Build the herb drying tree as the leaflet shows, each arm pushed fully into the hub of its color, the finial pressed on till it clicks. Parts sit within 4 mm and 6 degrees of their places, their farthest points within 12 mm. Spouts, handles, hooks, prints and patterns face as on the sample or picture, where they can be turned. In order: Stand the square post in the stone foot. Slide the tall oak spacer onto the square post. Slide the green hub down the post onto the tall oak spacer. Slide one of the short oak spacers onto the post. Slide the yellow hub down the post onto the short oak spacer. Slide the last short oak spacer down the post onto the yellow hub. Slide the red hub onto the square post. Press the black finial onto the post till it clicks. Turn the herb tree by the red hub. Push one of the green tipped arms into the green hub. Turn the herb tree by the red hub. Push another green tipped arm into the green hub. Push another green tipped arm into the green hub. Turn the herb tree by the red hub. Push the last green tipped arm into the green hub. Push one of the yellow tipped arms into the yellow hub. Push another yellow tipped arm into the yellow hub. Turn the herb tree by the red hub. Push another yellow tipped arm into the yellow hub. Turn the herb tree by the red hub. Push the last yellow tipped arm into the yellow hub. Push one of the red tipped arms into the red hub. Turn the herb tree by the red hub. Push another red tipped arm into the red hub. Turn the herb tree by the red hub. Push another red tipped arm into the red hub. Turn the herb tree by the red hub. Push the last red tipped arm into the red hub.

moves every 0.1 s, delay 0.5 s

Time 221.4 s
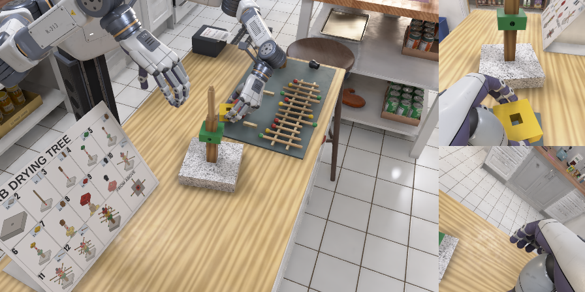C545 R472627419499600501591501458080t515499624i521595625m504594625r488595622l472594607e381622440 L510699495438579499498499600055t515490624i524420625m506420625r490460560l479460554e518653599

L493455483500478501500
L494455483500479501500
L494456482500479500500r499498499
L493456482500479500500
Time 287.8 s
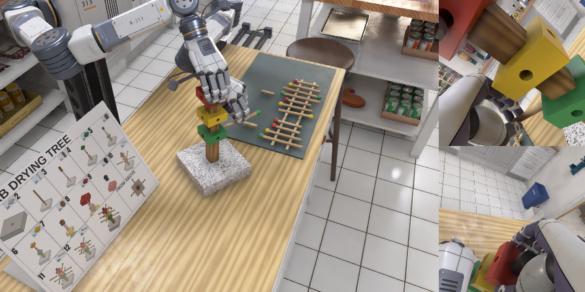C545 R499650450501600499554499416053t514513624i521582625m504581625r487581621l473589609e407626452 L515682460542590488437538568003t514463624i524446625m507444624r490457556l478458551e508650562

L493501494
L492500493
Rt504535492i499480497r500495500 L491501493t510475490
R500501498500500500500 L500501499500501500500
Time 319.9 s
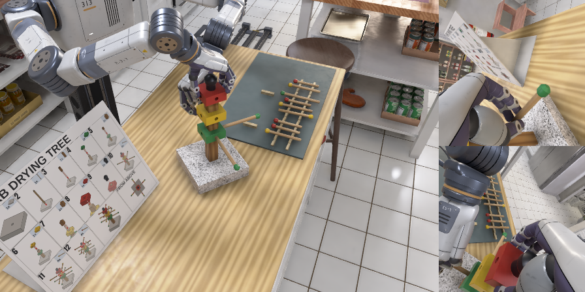C545 R495650452501600500587499549053t514511624i520579625m504578625r488580621l472575609e403636449 L486682470518593467588500548003t518462624i524443626m506444624r490457556l478458551e514647574

R502502498500500500500i501480497m500490498r499496500 L501502499500500500500
L501502502
L501501502500499500500
hold
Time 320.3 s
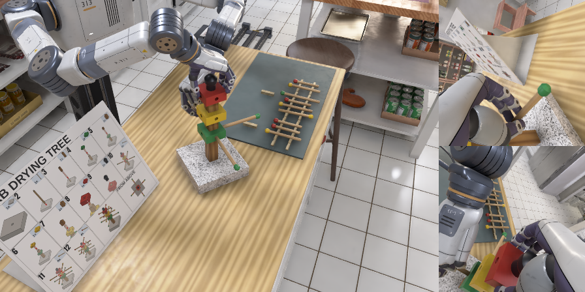C545 R495650452501600500587499549053t514511624i520579625m504578625r488580621l472575609e403636449 L486682468518593467588500547002t519462624i525444625m506445624r490457556l478458551e513647572

hold
hold
Lt499482493i497512495m500507497
L501501500
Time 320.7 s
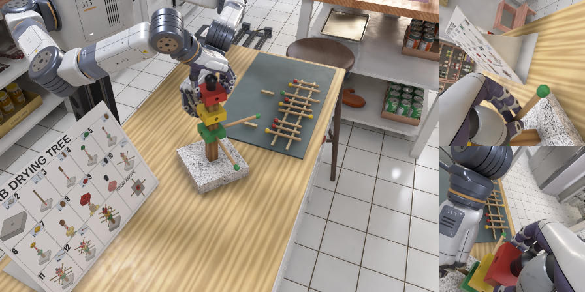C545 R496650452501600500587499549053t515511624i521580625m504578625r487580622l472575609e403636449 L487683468518593467588500548003t517462624i525444625m505444624r490457556l478458551e513648572

hold
L502501500500501500500
L502501500500502500500
L502501500500502500500t499486495i498509497m500505498
L501501500500502500500t499495498i499503499m500502499
L501500500501502500500t500501500i500499500m500499500
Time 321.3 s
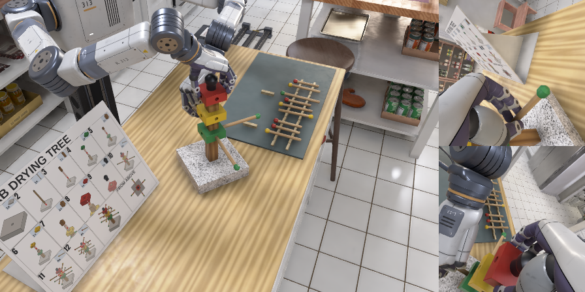C545 R496650452501600500587499549053t515511624i521580626m504578625r487580622l472575609e403636449 L487683468518593467588500548003t516462624i524444625m505444624r490457556l478458551e513648572

Rt501536492r501495499l499500500 L501500500t500503500i500497500m500497500
L501499500t500505500i500495500m500495500
L500496502t499506500i500493500m500492501r500502504l500502504
Rl501500500 L499492504i499495500m501495501l500501503
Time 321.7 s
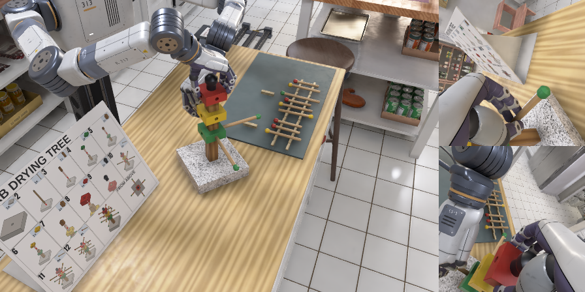C545 R496650452501600500587499549053t515511624i521580626m504578625r487580622l472575609e403636449 L487683468518592466589500546003t516462624i525444625m505444624r490457556l478458551e513648572

R500502499500502500500 L498487507r500502507l501502506
R500501500500505500500 L499483511500499501500r500500504l500500503
R500500500500510500500 L506485516500497501500r500500504l500500503
R501500500500516500500 L515491520501495501500i500501500r500501504l500501503
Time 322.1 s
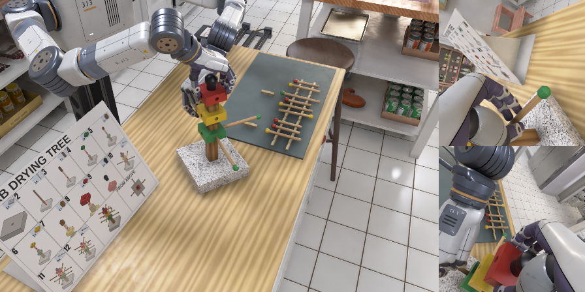C545 R496650452501600500587499549053t515511624i521580626m504578625r487580621l471575609e403636449 L487683469517593467589499545011t516466624i524440625m505440624r490457556l478458551e513648572

R502500500500522500500 L529501524501493501500t500495499i500503499m500502499r500501503l501501502e508498529
R502500500500525500500 L539508528501491501500t500498500i500503500m500502500l501501502e508501534
R502500499500527500500 L547514530501490502500t500493498i500503499m500503499l501500500e507504538
R503500498500528500500t508537492i500483497r499495499 L549517531502489502500t501487496i499506498m500506498r500500497l500499498
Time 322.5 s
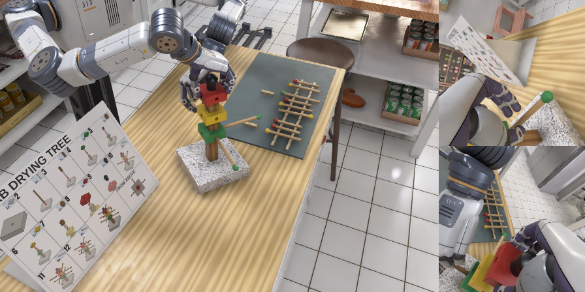C545 R496650452501600500589499545053t515511624i521580626m504578625r487580621l472575609e402636448 L487677472517593467589500546019t515470624i524436625m506436625r490459562l478460556e515645576

R503500497500529500500t513537492i500485497m499488497 L550518530502489502500t500499500i500501500m500500501r499500500l500500501
R502500497500529500500t516538492i499486497r498494499 L550518530502489501500t500497500i500502500m500502500r500500499l500500499
R501500499500528500500 L550517531502489502500t499509503i501496502m500497502r500500502l500501502
R502500500500528500500t515538492i499485497 L550517532502488502500t499506502i500498501
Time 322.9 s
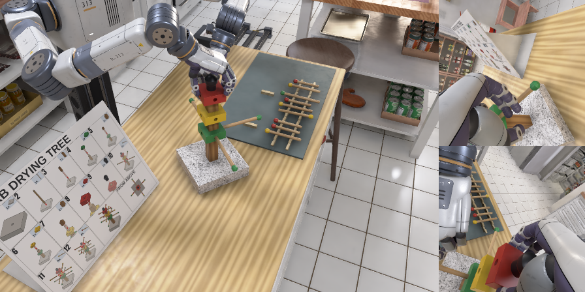C545 R496650452501600500598499519053t508511624i522577626m505580626r488583622l472575609e399636446 L499677482519593470584500555014t515467624i524438625m506438625r490460566l479461559e518646589

R503500500500528500500e506489504 L550518532502488502500e499502525
R503500499500528501500 L550517531502488501500e499500521
R502500498500528501500t513538491i498484497 L550516531502489501500e499501516
R501500498500528500500 L550517531502489501500e498504514
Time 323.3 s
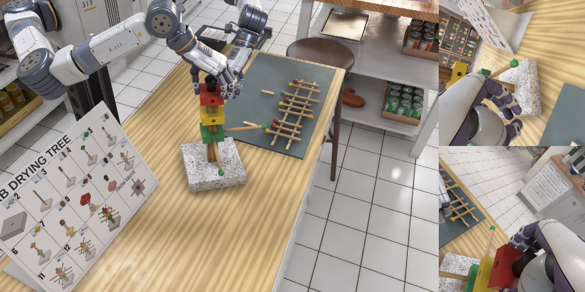C545 R497650451501600500598499482053t508510624i523577626m505580626r487583621l472575609e398634446 L519684494521594475575501566006t516462623i523441625m506440624r490460565l479461558e519649601

R501500498500528500500 L550517531501489501500e498505511
R501500498500528500500 L549517531501488501500e499503508
R501500498500527500500 L549518530502489502500
R501500499500525500500i499482496r500495500 L546518528502489501500
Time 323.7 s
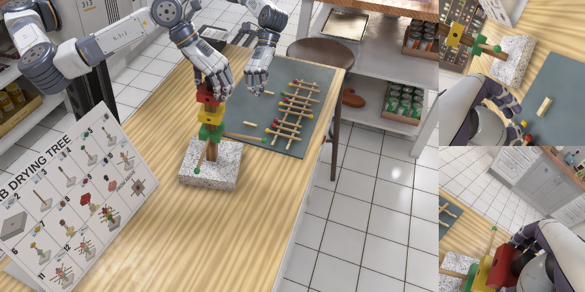C545 R498650451501600500586499449054t512510624i523578626m504580626r487583621l472575609e401631448 L538691507522596481563501578014t515468624i523439626m506438625r490460566l478461560e518650610

R501500499500518500500 L539518523501491501500
R500500499500510501500 L529517518501493500500
R500500500500500501500 L517513510501496500500
R499500500500494500500 L509509505
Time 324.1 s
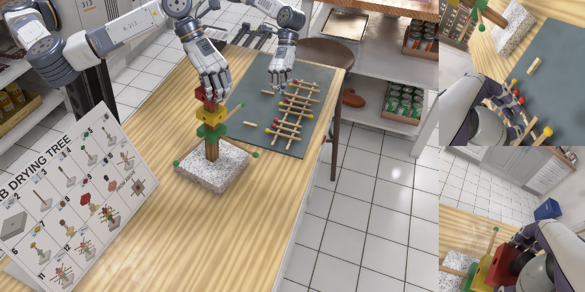C545 R498650450501600500562499422054t515511624i522579625m504580626r487582621l472575609e406628452 L558698519522596486550501587014t515468624i523439626m506438625r490460566l478461560e518652613

R499500501500491500500
R500500501500492500500t504528495i499485498m500491498 L501502501
Rt499509500i500494500m500497500r500499500
Rt497498500i501500500m500502500r500503500l500501500
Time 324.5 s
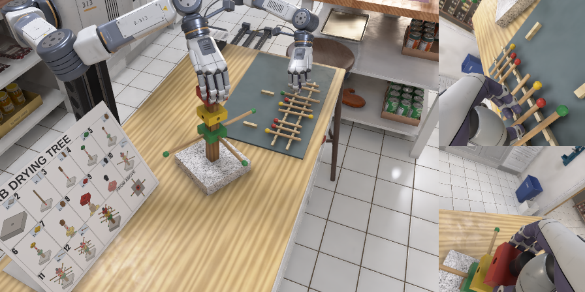C545 R499650450500600499546499411054t516511624i523579625m504580626r487581621l472575609e409627454 L573705528522597490540500592014t515468624i523439626m506438625r490460566l478461560e518654611

R500500501500500500500t497496500i501502500m500504500r500505500l500504500 L500500500
Rt498495500i500505500m500506500r500507500l500506500
Rt498489499i499513500m500513500r501511500l500517499
R500500499t498493500i499510500m500508500r501508500
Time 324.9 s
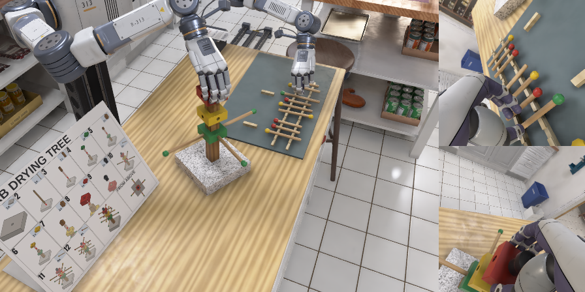C545 R498650450500600499556499417053t520511624i522580625m504579625r486579621l472575609e407628452 L574707529523597490539500592014t515468624i523439626m506438625r490460566l478461560e518654610

Rt499497500i499505500
Rt499502500
hold
L499499500
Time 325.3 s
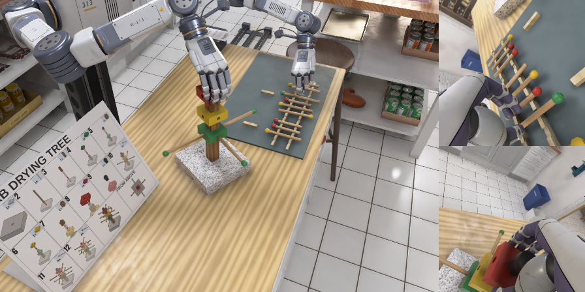C545 R498650450500600499556499417063t517506625i522584625m504584626r486585621l472580609e407628452 L574707529523597491539500592014t515468624i523439626m506438625r490460566l478461560e518654610

hold
hold
hold
R500498500 L500502501
R500495500 L500505501
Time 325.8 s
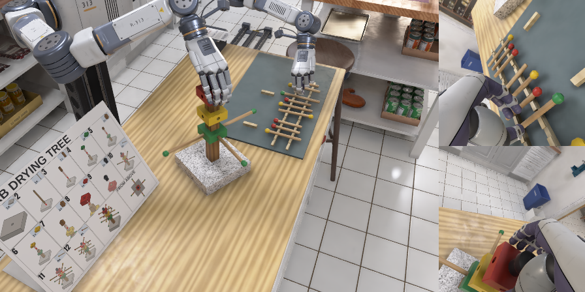C545 R499650450500600499556499417074t515502624i521591626m504591626r487592621l472593608e407628452 L574707529523597491539500592014t515468624i523439626m506438625r490460566l478461560e518654610

R500490500500499500500 L500510500500500501500
R500487500500496500500 L501513500
R500487500500491500500 L501515500
R500490500501486500500 L501514500
R500493500501482500500 L501511500
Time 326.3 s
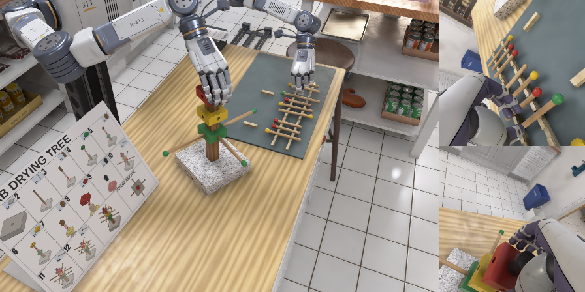C545 R499649450500600499556499417074t515502624i521591626m504591626r487592621l472593608e407627452 L574707529523597491539500592014t515468624i523439626m506438625r490460566l478461560e518655611

R500497500500480500500 L500507499t500494500i500505500m500505500
R500499500500483500500
R499500500500489500500 Lt500494500i500506500m500506500
R500500500500495500500 Lt500499500i500503500
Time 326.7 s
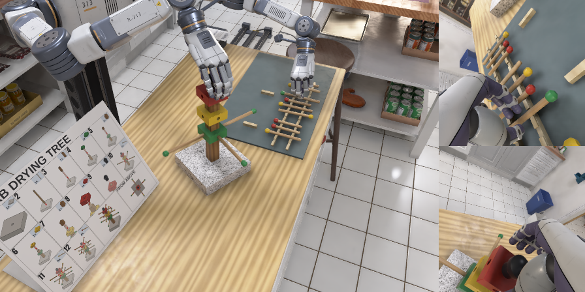C545 R499644450500600500565500424074t515502624i521591626m504591626r487592621l472593608e406626452 L574713529522597491539500592014t515468624i523439626m506438625r490460566l478461560e517657609

R500500500500498500500 Lt501490497i499505498m500504498r500500499l501499499
L501501501t502480492i498509496m499508495r500500497l501500497
Lt503474488i498512494m499511493
Lt503476489r500500497l501500497
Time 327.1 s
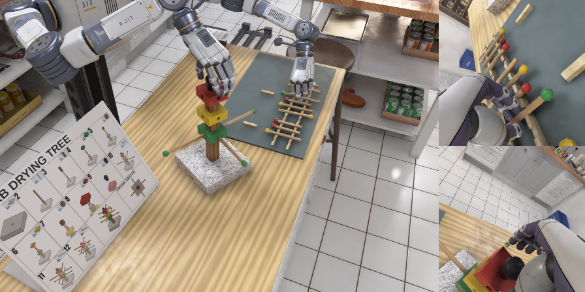C545 R498643450500600500580500440074t515502624i521591626m504591626r487592621l472593608e404627450 L574714529522597490539500592007t515464625i524443626m506442626r490460566l478461560e517658609

Lt503476490i497513495m499512494r500500497l501499497
R500500500500498500500e498497499 L500499500i497513495
R500500500500495500500 L500496500r500500497l500500498
R500500500500489500500 L499492500r500500497l500500498
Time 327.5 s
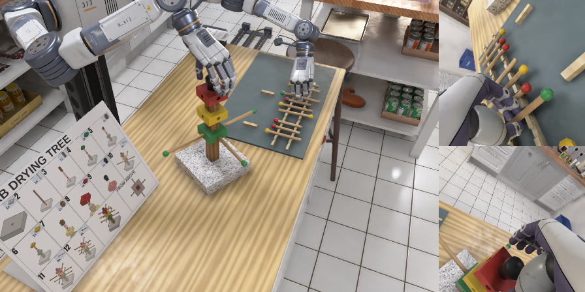C545 R498643450500600500581500441074t515502624i521591626m504591626r487592621l472593608e403628450 L574714529522597491539500592004t515462624i524443626m506443625r490460564l479461557e517658608

R499501500500481500500 L499486499e501491504
R499500500500474500500 L494483496
R499500500500469500500 L487481492500502500500r500499498l500499498
R499501500501467500500 L476482487500504500500
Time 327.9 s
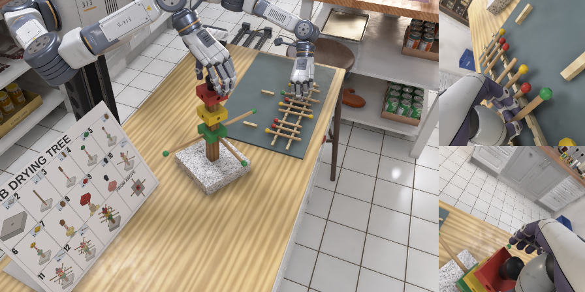C545 R499643450500600500583500444074t515502624i521591626m504591626r487592621l472593608e403627449 L574714529522597491539500592003t514462624i524444625m506443625r490460561l479460555e517658609

R499501500501465500500 L466484481499506500500
R499500500500465500500 L458486476499507499500r499499499l500499499
R499500500500465499500 L453487474499507499500e501494504
R499501500500468499500 L452487473499507499500
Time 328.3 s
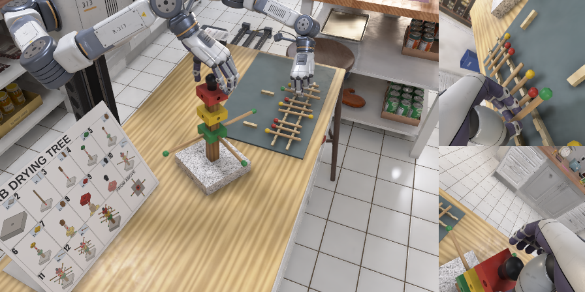C545 R498643450500600500596500473074t515502624i521591626m504591626r487592621l472593608e401630448 L572708528522597490540500592003t514462624i524444625m506443625r490460558l479460553e518655611

R498503501500473500500 L452488473499508500500r500498499
R498506501500478500500 L451489472500508500500
R497509501500481500500 L451488472500508500500
R496512501500485500500t500506500i500496500m500495500r500494500l501495501 L452488472499508500500e502495487
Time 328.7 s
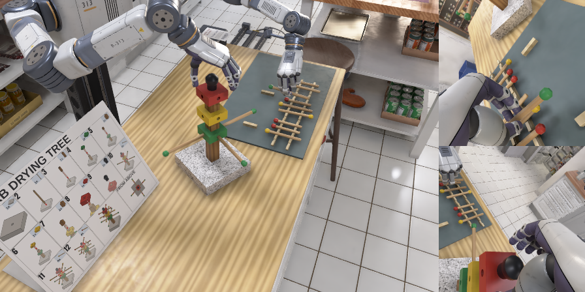C545 R498643450500600500598500520074t515502624i521591626m504591626r487592621l472593608e403632449 L556702519522597488548500588003t514462624i524444625m506443625r490459557l478459551e518653613

R496512501500489500500 L451487472499508500500
R497509501499493500500i500496500m500495500l500493501 L450487472499508499500
R498505500t500505500i500496500m500495500r500495500l500494500 L451487473499508499500
R499503500500498500500t500505500i500496500m500495500r500495500 L451488473499508500500
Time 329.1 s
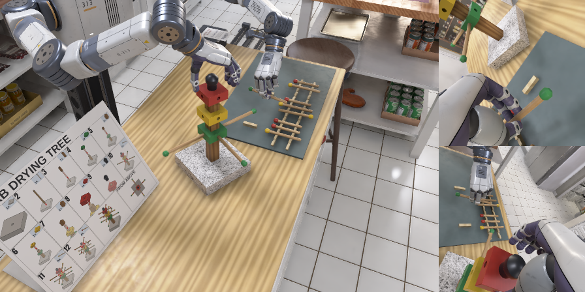C545 R497645451500600501588499548074t515502624i521591626m504591626r487592621l472593608e406632451 L540698510522597485556500583003t514462624i524444625m506443625r490457556l478459551e518652612

Rt500505500i500496500m500495500r500495500l500496500 L452488473499508500500e500494472
Rt500504500i500496500m500495500r500495500l500495500 L451488472499508500500
Rt500499500i500496500m500499500r500495500l500495500 L452488472499507499500
Rt500506500i500498500m500498499r500499500l500499500 L452488472499507499500
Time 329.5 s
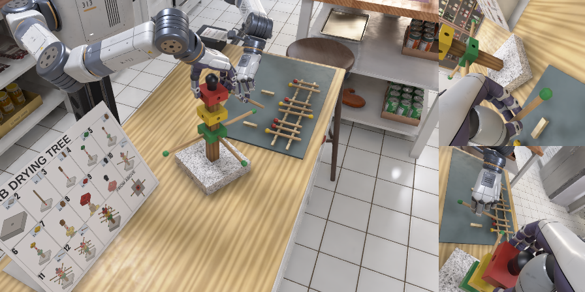C545 R496649451500600500580500560063t515509624i521587626m504585626r487585621l473585609e407635452 L518692497521596481565500576003t514462624i524444625m506443625r490457556l478459551e519650603

Rt501520498i500492500m500496499r500498500 L455488473499507499500
R500501500t502534493i499486498m500492498r500497500 L461490475500507500500
R500503500t502536492i499483498m500490498 L471492477500506500500t504476490i497514494m500512495
R500505500t501535491i500480497m500488497r501495499l500498500 L482494482e494495478
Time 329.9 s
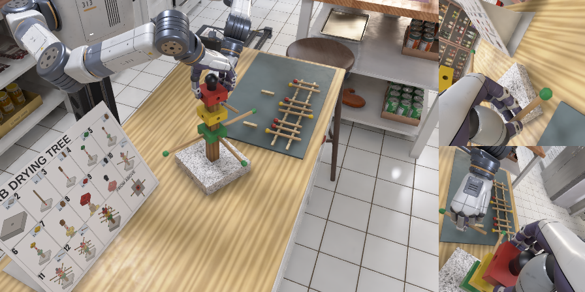C545 R496649451500600500579500561057t515510624i521583626m504581626r487580621l473578609e407635452 L498688486519596478573501568003t514462624i524444625m506443625r490457556l478459551e518648591

R500507500 L492497488499502500500e497495489
R500508500 L499499494e499497496
R501508500 Le500500499
Re498502499
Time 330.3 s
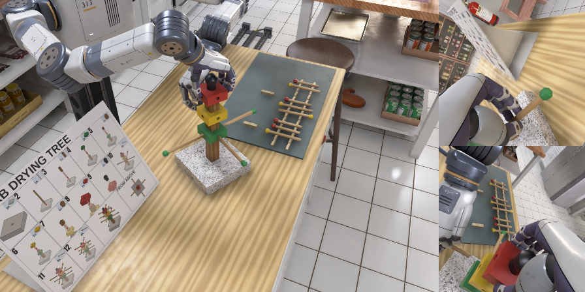C545 R496650451500600500580500561053t516514624i520583626m504581625r487581622l473579609e407635452 L483683476518595476579500561003t515462624i524444625m506443625r490457556l478459551e515647578

L501501499
hold
hold
hold
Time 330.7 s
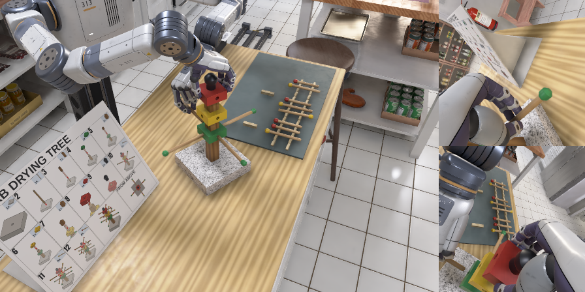C545 R495650451501600500580499561053t516514624i521583625m504580625r488580621l472577609e407636451 L480682473518595475580501560003t515462624i524444625m507443625r490457556l478459551e515646575

hold
L502501499
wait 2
L501501499
hold
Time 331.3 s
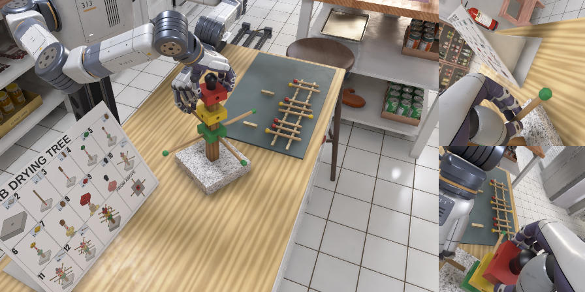C545 R496650451501600500580499561053t516514624i521583625m504580625r488580621l472577609e407635451 L480682473518595475580501560003t515462624i524444625m507443625r490457556l478459551e515646575

L501501498
L501501497
L502502495500499499500
L503502494
L504501494
L504501494
L504501494
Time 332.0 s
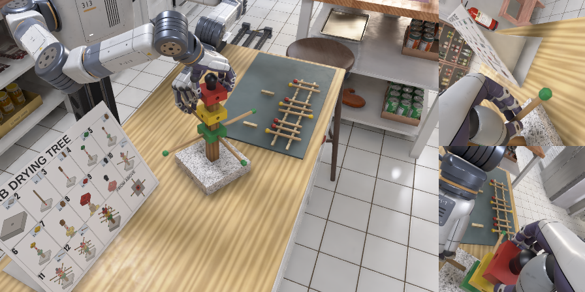C545 R496650451501600500580499561053t516514624i521583625m504580625r488580621l472577609e407635451 L481683473518595475580501560003t515462624i524444625m507443625r490457556l478459551e514646574

L504501494
L505500494
L505500494
L505500494
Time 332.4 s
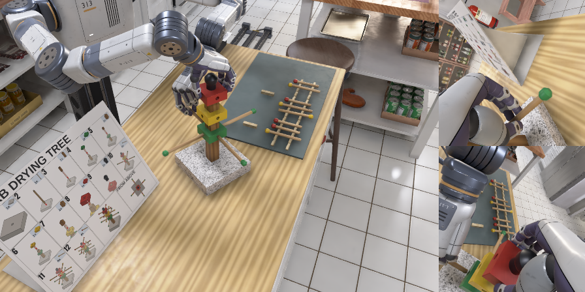C545 R496650451501600500580499561053t516514624i521583625m504580625r488580621l472577609e407635451 L482683471519595475580500561003t515462624i524444625m507443625r490457556l478459551e514646573

L506500494
L506501493
L506501493
L506501493
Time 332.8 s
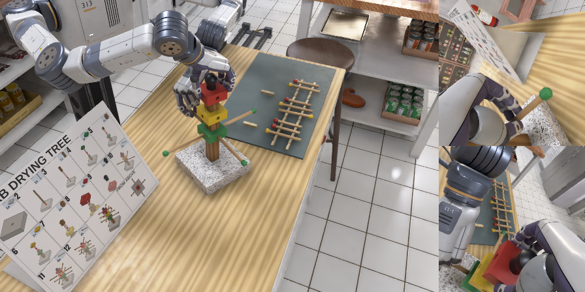C545 R496650451501600500580499561053t515514624i521583625m504580625r488580621l472577609e407635451 L483683469519595475580500561003t515462624i524444625m507443625r490457556l478459551e513646571

L507501493
L506501493
L507501493
L508501492
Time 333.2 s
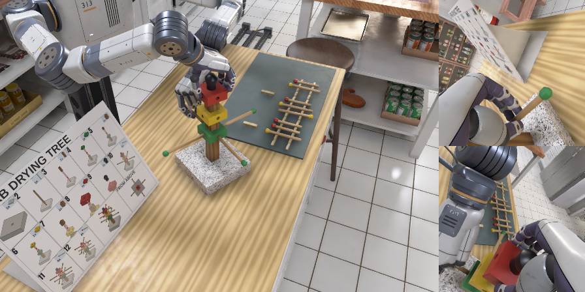C545 R496650451501600500580499560053t515514624i521583625m504580625r487580621l472577609e407635451 L484683468519595475580500560003t516462624i524444625m507443625r490457556l478459551e513646570

R502502498500500500500 L501501499500500500500
hold
hold
hold
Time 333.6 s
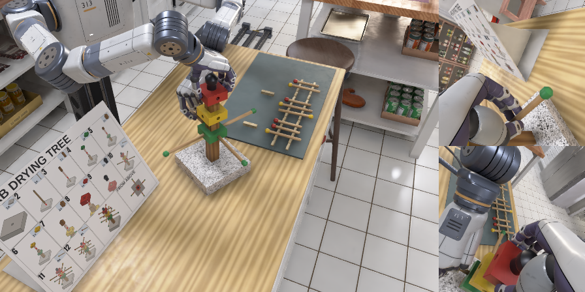C545 R496650451501600500580499560053t514514624i521582625m504580625r487581621l472578609e407635451 L485683466518595476580500560003t517462624i525444625m507444625r490457556l478459551e512646569

L501501500
hold
L502501500
L502500500t500477490m498512493
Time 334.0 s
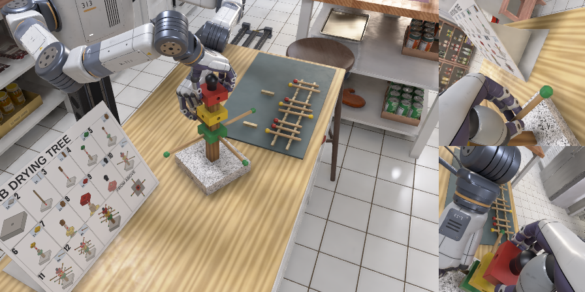C545 R496650451501600500580499560053t515514624i521582625m504580625r488580621l472577609e407635451 L485683466518595476580500560003t517462624i524444625m507444625r490457556l478459551e512646569

Rt504535491m501489498r500495500
L502500499500500501500
L502500499501501501500t500482493i497510496m500510495
Lt500494498i499504499m500503499
